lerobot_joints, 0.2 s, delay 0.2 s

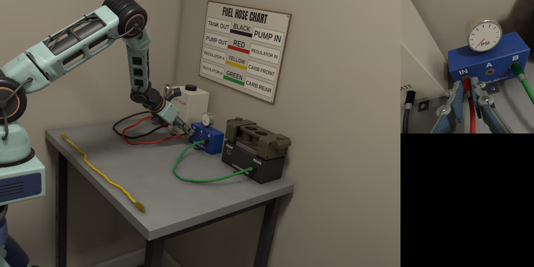R joints 6 52 32 101 46 -37 129, 726 161 67, 79 1 -61, 0 -100 -2, 15. Torso joints 359. Base. Camera -186 -954 580, 62 71 -34, 77 -62 12
{"j1.pos": 6.0, "j2.pos": 52.2, "j3.pos": 32.4, "j4.pos": 101.4, "j5.pos": 46.2, "j6.pos": -37.0, "j7.pos": 128.5, "grip.pos": 11, "t1.pos": 359.0, "forward.pos": 0.0, "left.pos": 0.0, "turn_left.pos": 0.0}

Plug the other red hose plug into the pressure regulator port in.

{"j1.pos": 13.7, "j2.pos": 55.2, "j3.pos": 38.0, "j4.pos": 100.8, "j5.pos": 36.0, "j6.pos": -33.2, "j7.pos": 137.7, "grip.pos": 0, "t1.pos": 358.9, "forward.pos": 0.1, "left.pos": 0.0, "turn_left.pos": 0.0}
